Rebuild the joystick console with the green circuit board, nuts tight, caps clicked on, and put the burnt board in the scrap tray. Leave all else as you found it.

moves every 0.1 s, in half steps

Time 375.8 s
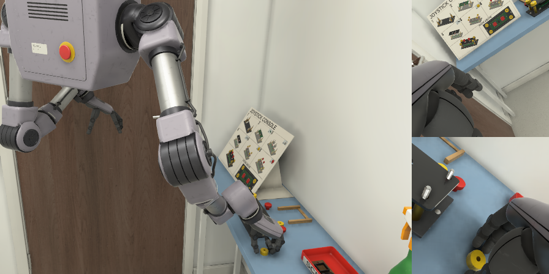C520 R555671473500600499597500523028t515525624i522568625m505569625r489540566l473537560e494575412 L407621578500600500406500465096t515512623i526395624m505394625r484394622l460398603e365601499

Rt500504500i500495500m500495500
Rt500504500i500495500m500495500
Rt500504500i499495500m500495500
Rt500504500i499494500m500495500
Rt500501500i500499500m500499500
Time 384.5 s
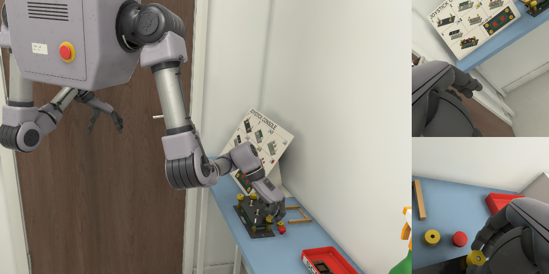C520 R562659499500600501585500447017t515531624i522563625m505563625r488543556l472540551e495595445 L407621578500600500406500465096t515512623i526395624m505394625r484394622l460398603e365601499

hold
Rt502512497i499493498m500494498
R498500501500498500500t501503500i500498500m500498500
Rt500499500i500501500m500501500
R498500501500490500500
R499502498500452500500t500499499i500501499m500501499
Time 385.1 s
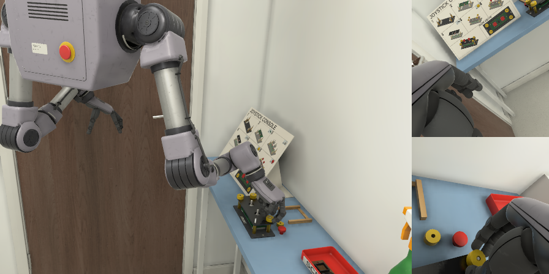C520 R562659499500600500587500450020t515530624i522565626m505565625r488543556l472540551e494595444 L407621578500600500406500465096t515512623i526395624m505394625r484394622l460398603e365601499

R499502498500412500500
R498500496500394500500t500496500i500503500m500503500
R497498499501388502500t500495500i500505500m500505500r500498504l500499503
R499498498501388502500m500504500r500499505l501498505
R499498498503392501500i500502500m500501500r500499505l501498506
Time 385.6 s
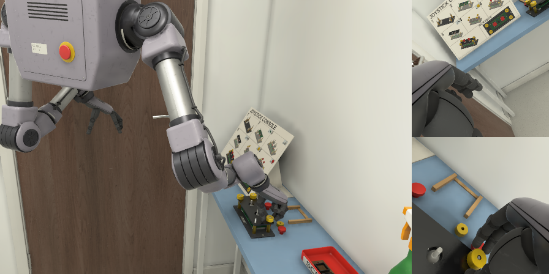C520 R562659499500600499592501540030t515525624i522569625m505570625r488542559l473539554e502581422 L407621578500600500406500465096t515512623i526395624m505394625r484394622l460398603e365601499

R499498498503402501500r500499505l500499505
R502498499503420501500r500499505
R502498499503426501500r500499504l500500502
R502500499501432502500
R504500498501440502500
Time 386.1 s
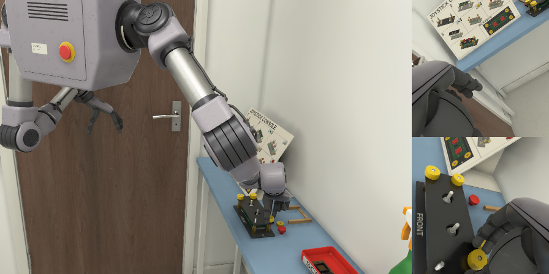C520 R561659498500600500536500593030t515524624i523570625m505569625r489540566l473538559e518566418 L407621577500600500406500465096t515512623i526395624m505394625r484394622l460398603e365601499

R502498499501444502500
R502498499498442501500
R502498499498442501500
R501498502499438503500
R501498502499422503500
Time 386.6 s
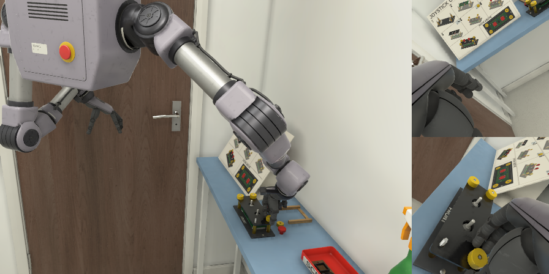C520 R562659498500600499483501599030t515524624i523570625m505569625r489540566l473538559e531559425 L407621578500600500406500465096t515512623i526395624m505394625r484394622l460398603e365601499

R501496502501406502500
R501496502501396502500
R501498502499396503500
R499498503497432504500
R498498501496474502500
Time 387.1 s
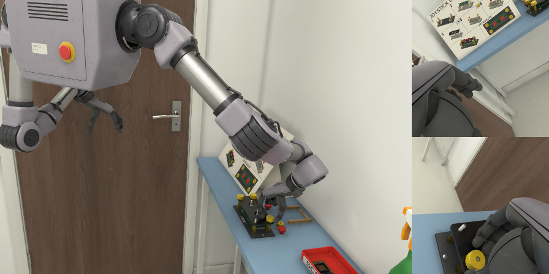C520 R562659499500600501416500554030t515524624i523570625m505569625r489540566l473538559e532571442 L407621578500600500406500465096t515512623i526395624m505394625r484394622l460398603e366601499

R500500496498494501500
hold
hold
hold
hold
Rt500501500i500497500m500498500
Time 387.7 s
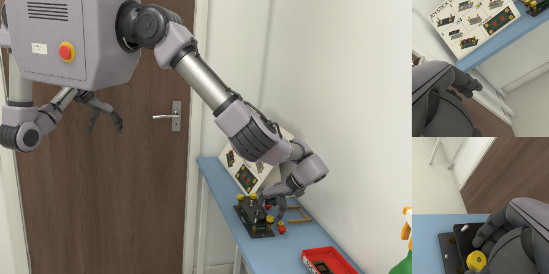C520 R562659498500600500414500551030t515524624i523570625m505569625r489540566l473538559e532572443 L407621578500600500406500465096t515512623i526395624m505394625r484394622l460398603e365601499

R501500502500502500500t500503500i500495500m500496500
Rm500496500
R502500499499502498500t500503501i500495500m500496500
R502500499499504498500t500503500i500495500m500496500
Rt500503500i500495500m500496500
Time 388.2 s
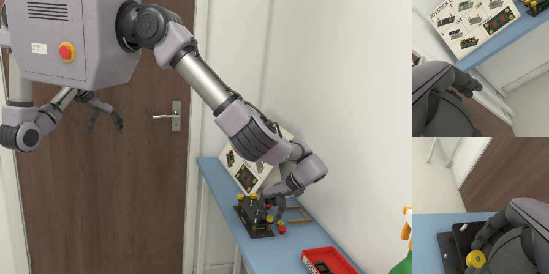C520 R562659498500600499416500554021t515528624i522563626m505564625r489540566l473538559e532571442 L407621578500600500406500465096t515512623i526395624m505394625r484394622l460398603e365601499

R500500500500518500500t500504500i500501500m500501500
R500500500500548500500t500503499i500497499m500499499
R501500497500572500500t501511497i499494498m500495498r500500498l500500499
R499500498502580499500t502517495i499489497m500490497r500500497l500500497
R500500500502580499500t502518494i499488496m500489496
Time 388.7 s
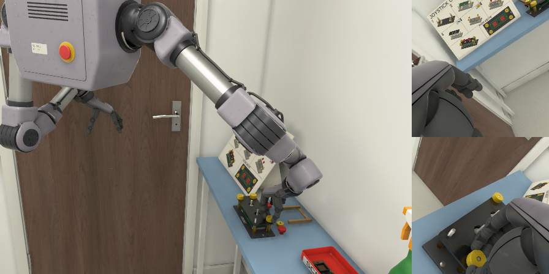C520 R562659498500600499456501590018t515530624i522563625m505563625r489540564l473538557e533563431 L407621578500600500406500465096t515512623i526395624m505394625r484394622l460398603e365601499

R500500500500580500500r500500497
R500502500500574500500r500500497l500500498
R500500500502568499500l500500498
R499500498502560499500r500500497l500500498
R500500500501558497500l500501498
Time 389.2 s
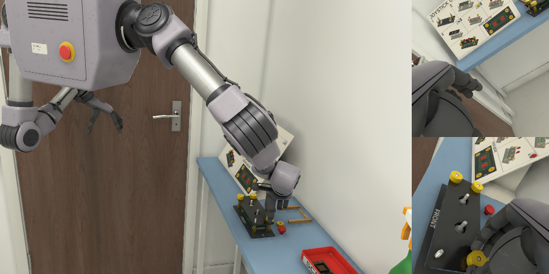C520 R562659498499600499518501598017t515531624i522562625m505563625r489540559l473538554e526561420 L407621578500600500406500465096t515512623i526395624m505394625r484394622l460398603e365601499

R500500500501558497500
R500500500501562497500t503517495r500501498l500501498
R500500500499568498500
R500500500499582498500
R500500500501598497500r500501499l500501499
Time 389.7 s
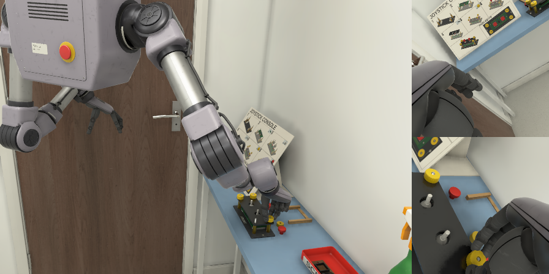C520 R562659499499600500575501566017t516531624i522562625m505563625r488541557l473539552e510573418 L407621578500600500406500465096t515512623i526395624m505394625r484394622l460398603e365601499

R500500500501608497500
R501500502499610498500
R501500502499610498500
R501500502499608498500
R500500500497608499500
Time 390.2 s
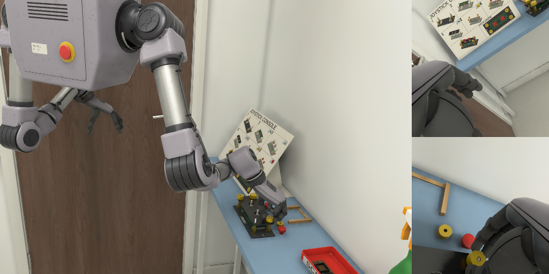C520 R562659499500600502596500470017t516530624i522562625m505563625r488542556l472540551e495591435 L407621578500600500406500465096t515512623i526395624m505394625r484394622l460398603e366601499

R500500500498608501500
R500500500498574501500
R498500501496532500500
hold
Rt501516495i499490497r500501499
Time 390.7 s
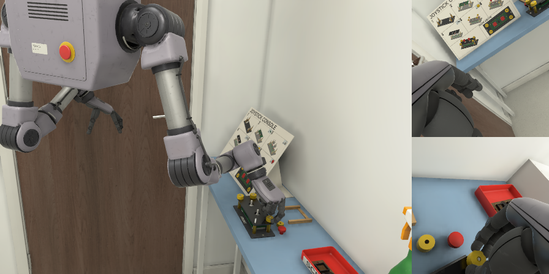C520 R563659499500600500574500433017t516531624i522562625m505563625r488542556l472540551e496597450 L407621578500600500406500465096t515512623i526395624m505394625r484394622l460398603e365601499

Rt501514496i499491498m500492497
Rt500506499i500496499m500496499
R498500501501498502500t501500500i500500499m500501500r500499501
Rt500499500
R498500501500494500500i500501500
R500500500500460500500t500499500m500500499
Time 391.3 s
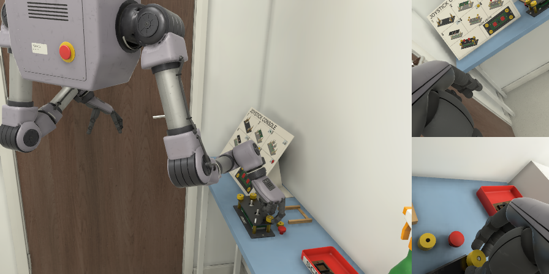C520 R562659499500600500578500438021t515529624i522565625m505565626r488542557l472540551e496597449 L407621578500600500406500465096t515512623i526395624m505394625r484394622l460398603e365601499

R499500498500414500500t500498500i500501500m500502500
R498500496502390499500t500496500i500503500m500504500
R497500499502384499500m500504500
R498498501502382499500t500498500m500502500
R499498498503382501500i500502500r500499504l500499504
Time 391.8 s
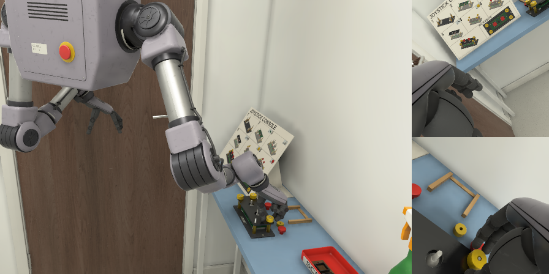C520 R562659499500600499593500536028t515525624i522568626m505569625r488542557l472540551e499584425 L407621578500600500406500465096t515512623i526395624m505394625r484394622l460398603e365601499

R499498498503396501500r500499505
R499498498503408501500t500499500r500499505l500499505
R500498500501414502500r500499505l500499504
R504498498501428502500r500499504l500499504
R504498498501436502500r500500503
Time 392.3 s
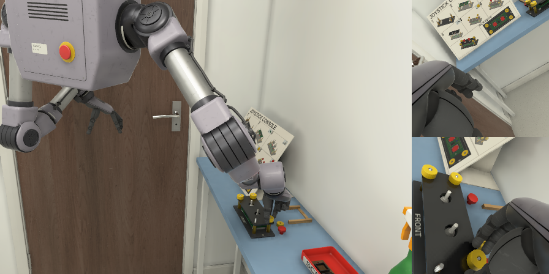C520 R562659498500600499539501592030t515524624i522569626m505569625r489540565l473538559e516568418 L407621578500600500406500465096t515512623i526395624m505394625r484394622l460398603e365601499

R502500499501440502500
R502500499500442500500r500500501
R502498499500442500500
R502498499499442503500
R501498502499432503500
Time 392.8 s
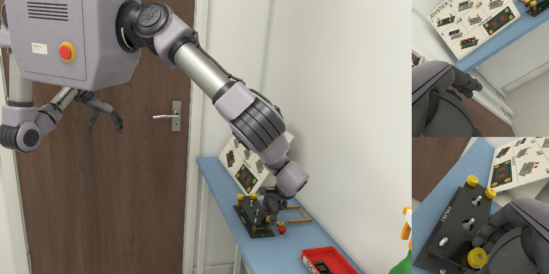C520 R562660498501600499484501599030t515524624i522569626m505569625r489540566l473538559e530559423 L407621577500600500406500465096t515512623i526395624m505394625r484394622l460398603e365601499

R502496504499416503500
R501496502499404503500
R501498502499396503500
R501498502499406503500
R499498503499446503500
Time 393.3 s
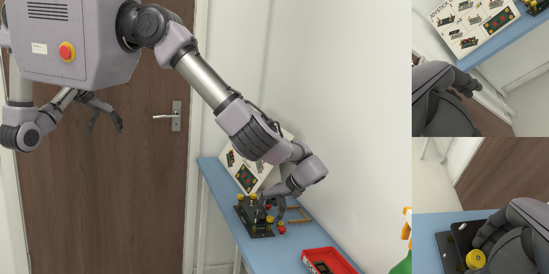C520 R562659499501600501416500554030t515524624i522569626m505569625r489540566l473538559e532570440 L407621578500600500406500465096t515512623i526395624m505394625r484394622l460398603e366601499

hold
hold
R500500500498500501500
hold
hold
Rt500502500i500497500m500497500
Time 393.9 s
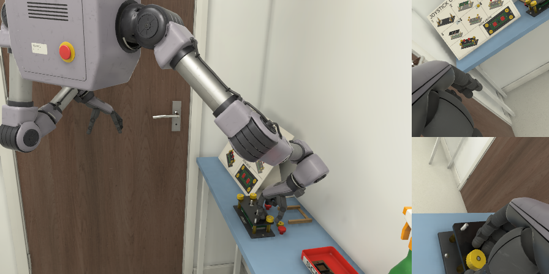C520 R562659498500600500415500552030t515524624i522569626m505569625r489540566l473538559e532572443 L407621578500600500406500465096t515512623i526395624m505394625r484394622l460398603e365601499

Rt500504500i499494500m500495500
R500500500500502500500t500504500m500495500
R499500498500504500500t500504500i499494500m500495500
Rt500504500i500499500m500495500
R500500500500502500500t500504500m500500499
